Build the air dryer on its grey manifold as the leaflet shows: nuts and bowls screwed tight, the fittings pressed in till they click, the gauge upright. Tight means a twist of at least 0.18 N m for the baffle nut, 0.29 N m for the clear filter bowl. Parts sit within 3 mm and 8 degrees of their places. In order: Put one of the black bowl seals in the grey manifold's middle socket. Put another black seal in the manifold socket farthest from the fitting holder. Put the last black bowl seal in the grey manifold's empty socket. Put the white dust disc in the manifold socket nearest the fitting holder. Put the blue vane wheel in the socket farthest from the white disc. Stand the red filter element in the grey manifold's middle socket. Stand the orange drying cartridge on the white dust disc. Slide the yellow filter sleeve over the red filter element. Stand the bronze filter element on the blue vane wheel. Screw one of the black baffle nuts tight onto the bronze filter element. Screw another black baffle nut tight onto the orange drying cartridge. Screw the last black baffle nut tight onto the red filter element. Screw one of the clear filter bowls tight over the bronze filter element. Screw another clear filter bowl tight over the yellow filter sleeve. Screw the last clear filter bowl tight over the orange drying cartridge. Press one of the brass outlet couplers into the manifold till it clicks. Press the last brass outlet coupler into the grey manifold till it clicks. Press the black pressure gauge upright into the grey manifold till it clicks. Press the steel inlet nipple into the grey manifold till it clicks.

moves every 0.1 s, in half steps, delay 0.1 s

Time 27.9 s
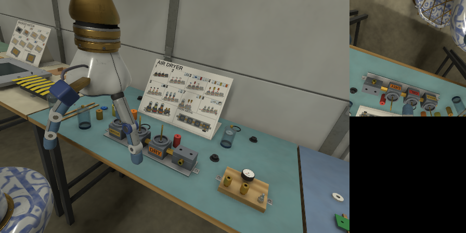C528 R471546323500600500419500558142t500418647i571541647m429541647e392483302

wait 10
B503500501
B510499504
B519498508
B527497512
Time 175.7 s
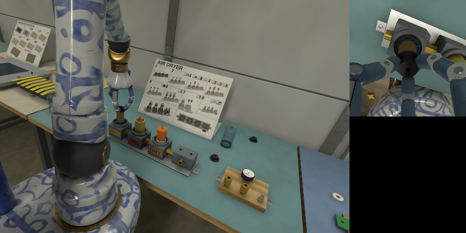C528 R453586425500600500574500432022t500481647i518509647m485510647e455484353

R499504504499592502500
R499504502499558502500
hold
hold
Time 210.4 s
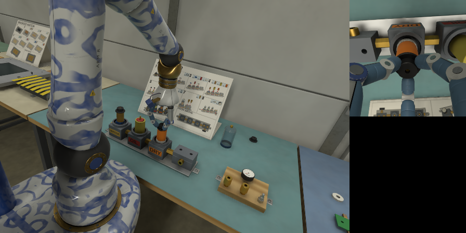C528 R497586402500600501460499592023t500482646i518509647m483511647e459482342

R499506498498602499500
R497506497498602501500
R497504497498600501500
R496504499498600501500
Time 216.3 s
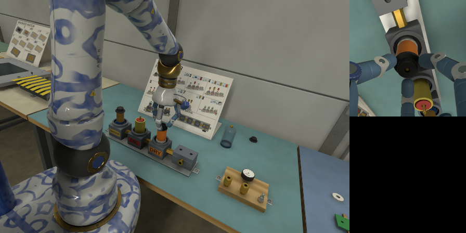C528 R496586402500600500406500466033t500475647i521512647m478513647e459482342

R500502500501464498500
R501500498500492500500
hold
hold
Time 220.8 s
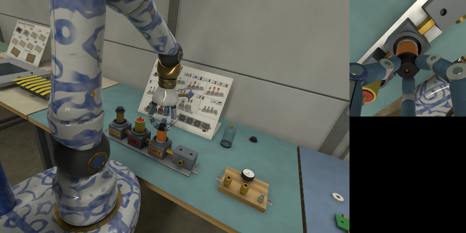C528 R497586401501600500475500403022t500482646i517510647m484511647e459482342

hold
Rt500516492
Rt500511494i484491490m515490491
Rt500501498i495497496m504496496
Rt500494500i503502499m496501499
Rt500493501i504503500m494502500
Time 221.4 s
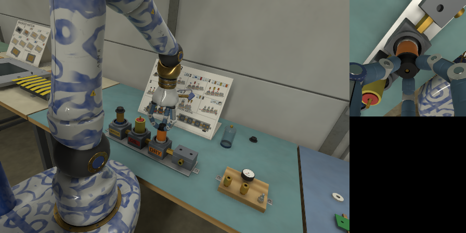C528 R497586401500600500471500404024t500481646i518510647m483511646e459482342

Rt500493501i505503500
R500500500t500497500i505502500
Ri502501500m499500500
R500500500500492500500
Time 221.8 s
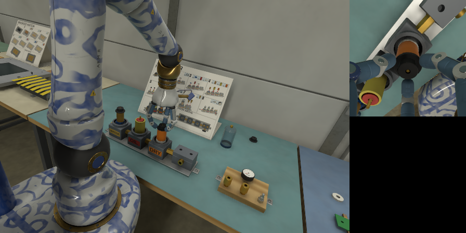C528 R497586402500600501471501404035t500474647i522513646m478513647e459482342

R500498500500454500500i499500500
R500496500500414500500
R500496500500398500500i499499500
R500498500500396500500
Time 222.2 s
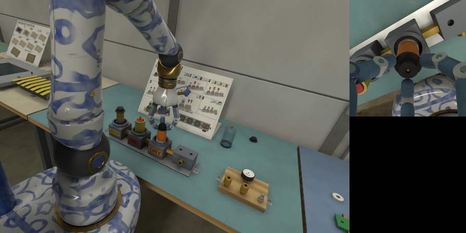C528 R497586402500600501515501401035t500475646i522513646m478512646e459482342

R500498500500392500500
R500498500500392500500
R500500500500396500500
R500500500500394500500
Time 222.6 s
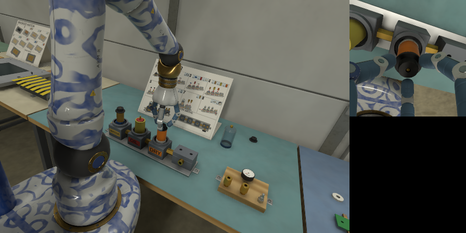C528 R497585402500600500583500444034t500475646i522512646m478512646e459482342

R500500500500394500500
R500500500500392500500
R500500500500394500500
R500500500500394500500
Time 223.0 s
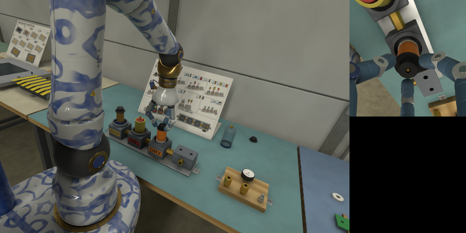C528 R497586402500600500598500522034t500475646i522512646m478512646e459482342

R500500500500394500500
R500500500500394500500
R500500500500394500500
R500500500500396500500
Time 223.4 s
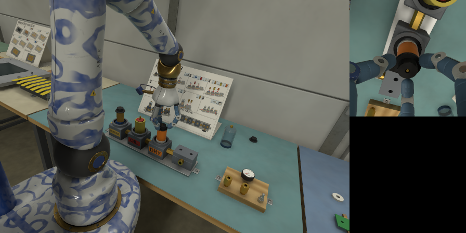C528 R497586402500600500550500586034t500475646i522512646m478512646e459482342

R500500500500396500500
R500500500500394500500
R500498500500394500500
R500498500500394500500
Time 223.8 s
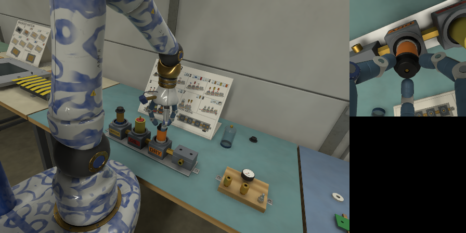C528 R497586402500600500472500596034t500475646i522512646m478512646e459482342

R502500501501394498500
R502500501501394498500
R500500500500394500500
R498500499500394500500
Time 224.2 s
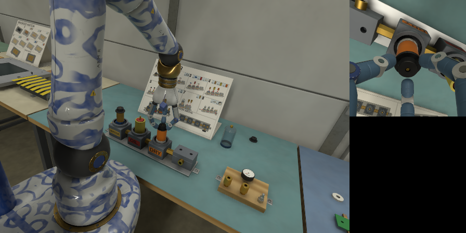C528 R497586402500600500411500545034t500475646i522512646m478512646e459482342

R500502500500394500500
R500502500500394500500
R500502500500394500500
R501502498501402498500
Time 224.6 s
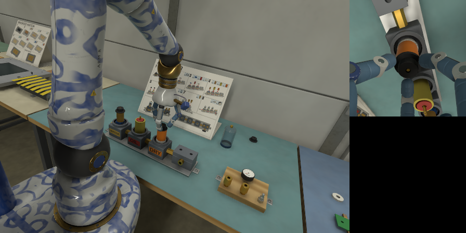C528 R497586402500600500406500466034t500475646i522512646m478512646e459482342

R500502500501438498500
hold
hold
hold
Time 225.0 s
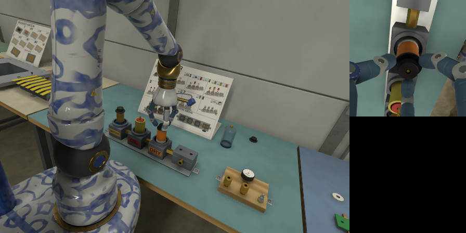C528 R497586402501600500425501434034t500475646i522512646m478512646e459482342

Rt500502500i498499500m502499500
Rt500504500i496498500m504498500
hold
Rt500504500i496498500m504498500
Rt500504500i496498500m504498500
R500500500t500504500i495497500m504498500
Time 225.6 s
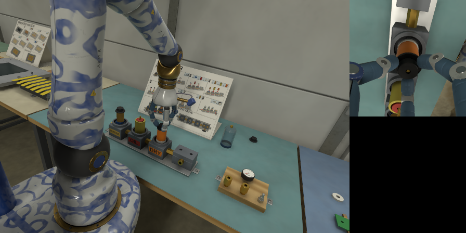C528 R497586402501600500425501434027t500479646i519511647m482510646e459482342

Rt500504500i495497500m504498500
Rt500499500i494497499m501500500
Rt500504498i494497497m505497497
Rt500510495i486492492m513493493
Rt500516492i479488487m520489488
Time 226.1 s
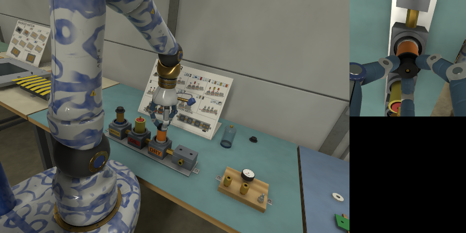C528 R497586402501600500425501434023t500481647i518510648m483509647e459482342

Rt500517492i478487486m522488487
R500502500502506501500
R500502500500544500500
R500502500500586500500
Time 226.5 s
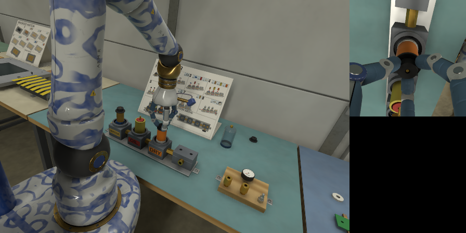C528 R497586401500600500420500440022t500482646i518509647m483510647e459482342

R500502500500604500500
R500502500500606500500
R500502500500606500500
R500502500500608500500
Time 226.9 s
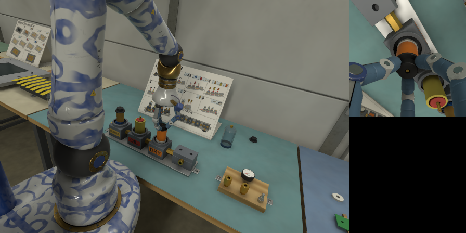C528 R497586402500600500401500513022t500482646i518509647m483510647e459482342

R500502500500606500500
R500502500500606500500
R500502500499606502500
R501502498499608502500
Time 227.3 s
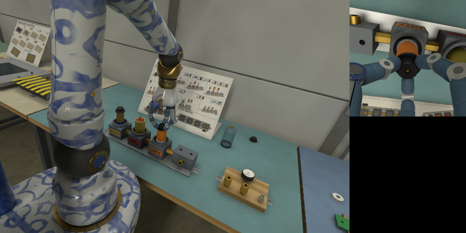C528 R497586402500600500441500581022t500482646i518509647m483510647e459482342

R501500498498608499500
R501500498498608499500
R501500498499606502500
R499500498499606502500
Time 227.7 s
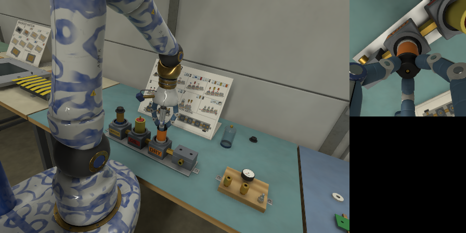C528 R497586402500600500520500598022t500482646i518509647m483510647e459482342

R498500499499604502500
R498500499499606502500
R498500499499606502500
R498500499499606502500
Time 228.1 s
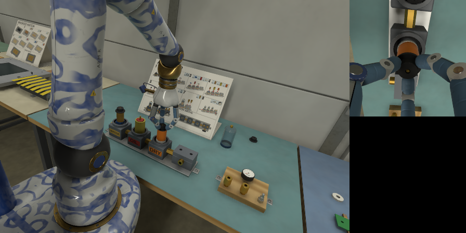C528 R497586402500600501585500553022t500482646i518509647m483510647e459482342

R498500499499606502500
R498500499499606502500
R498500499499606502500
R498500499499606502500
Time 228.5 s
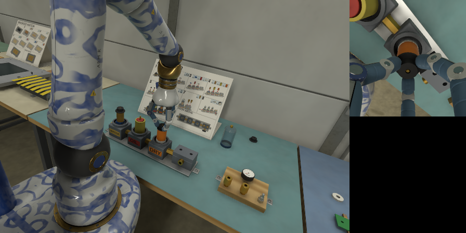C528 R497586402500600501597500474022t500482646i518510647m484510647e459482342

R498500499500606500500
R498500499500606500500
R498500499499608502500
R500500500499606502500
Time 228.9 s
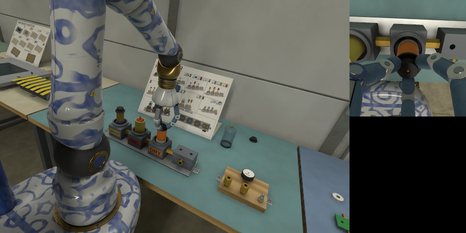C528 R497586402501600500548500412022t500482646i518509647m484510647e459482342

R500500500500606500500
R500500500502600501500
R500500500502562501500
R499500502500520500500
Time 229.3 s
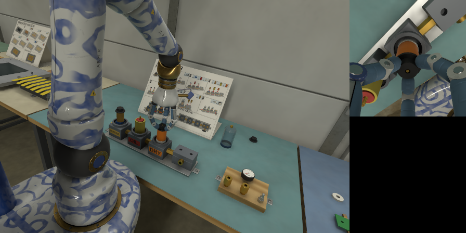C528 R497586402500600501475501403022t500482646i518509647m483510647e459482342

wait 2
Rt500515493i477488487
Rt500510495i483491491m515491491
Rt500500499i494498497m504497497
Rt500494500i502502499m496502499
Rt500493501i504503500m494503500
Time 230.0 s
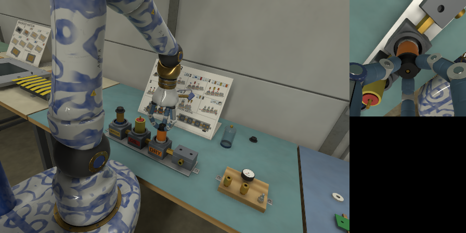C528 R497586402501600500471500404023t500482646i518510647m483510647e459482342

Rt500493501i504503500
Rt500497501i503502500
Rt500499500i501501500m499500500
R501500498500492500500
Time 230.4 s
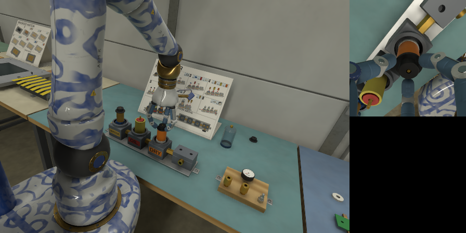C528 R497586402501600500471501404035t500474647i522512647m478513647e459482342

R501498498500454500500
R500498500500416500500
R500498500500398500500
R500498500500394500500
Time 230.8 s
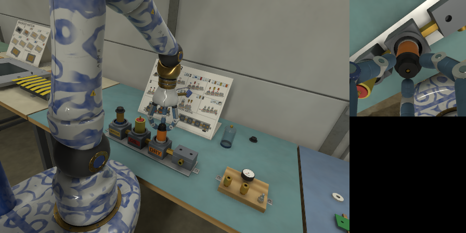C528 R497586402500600500505500400035t500475647i522513647m478512646e459482342

R500498500500394500500
R500500500500396500500
R501500498500394500500
R501500498500394500500
